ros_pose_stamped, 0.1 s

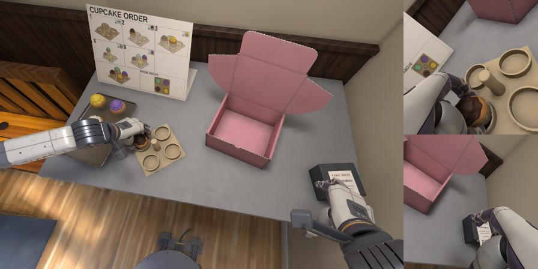R 528 -211 237, 0 0 -100, 100 0 0, 96, tips 15 -12 123, 23 106 124, 6 106 125, -10 40 66, -21 39 60. L 516 341 36, 0 0 -100, -98 17 0, 43, tips 16 -17 124, 23 -76 125, 7 -76 125, -10 -42 56, -22 -42 51. Base. Camera 354 -12 710, 39 22 -89, 49 -87 0
right_pose: {position: {x: 0.5277, y: -0.2106, z: 0.2374}, orientation: {x: -0.707, y: -0.707, z: 0.000, w: 0.000}}
right_gripper: {position: 0.0960}
right_thumb: {thumb_x: 0.0150, thumb_y: -0.0123, thumb_z: 0.1230}
right_index: {index_x: 0.0233, index_y: 0.1055, index_z: 0.1243}
right_middle: {middle_x: 0.0061, middle_y: 0.1063, middle_z: 0.1253}
right_ring: {ring_x: -0.0097, ring_y: 0.0398, ring_z: 0.0662}
right_little: {little_x: -0.0215, little_y: 0.0390, little_z: 0.0599}
left_pose: {position: {x: 0.5158, y: 0.3406, z: 0.0360}, orientation: {x: 0.642, y: -0.766, z: 0.001, w: 0.000}}
left_gripper: {position: 0.0434}
left_thumb: {thumb_x: 0.0156, thumb_y: -0.0173, thumb_z: 0.1237}
left_index: {index_x: 0.0233, index_y: -0.0759, index_z: 0.1250}
left_middle: {middle_x: 0.0066, middle_y: -0.0757, middle_z: 0.1247}
left_ring: {ring_x: -0.0105, ring_y: -0.0421, ring_z: 0.0561}
left_little: {little_x: -0.0221, little_y: -0.0416, little_z: 0.0511}
base: {forward: 0.0000, left: 0.0000, turn_left: 0.000}

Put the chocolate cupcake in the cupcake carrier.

right_pose: {position: {x: 0.5277, y: -0.2106, z: 0.2373}, orientation: {x: -0.707, y: -0.707, z: 0.000, w: 0.000}}
right_thumb: {thumb_x: 0.0149, thumb_y: -0.0120, thumb_z: 0.1231}
right_index: {index_x: 0.0231, index_y: 0.1056, index_z: 0.1243}
right_middle: {middle_x: 0.0059, middle_y: 0.1063, middle_z: 0.1253}
right_ring: {ring_x: -0.0098, ring_y: 0.0399, ring_z: 0.0660}
right_little: {little_x: -0.0213, little_y: 0.0390, little_z: 0.0598}
left_pose: {position: {x: 0.5162, y: 0.3403, z: 0.0357}, orientation: {x: 0.642, y: -0.766, z: 0.001, w: 0.000}}
left_gripper: {position: 0.0288}
left_thumb: {thumb_x: 0.0155, thumb_y: -0.0223, thumb_z: 0.1237}
left_index: {index_x: 0.0232, index_y: -0.0736, index_z: 0.1249}
left_middle: {middle_x: 0.0065, middle_y: -0.0725, middle_z: 0.1245}
left_ring: {ring_x: -0.0103, ring_y: -0.0419, ring_z: 0.0562}
left_little: {little_x: -0.0214, little_y: -0.0408, little_z: 0.0517}
base: {forward: 0.0000, left: 0.0001, turn_left: 0.000}
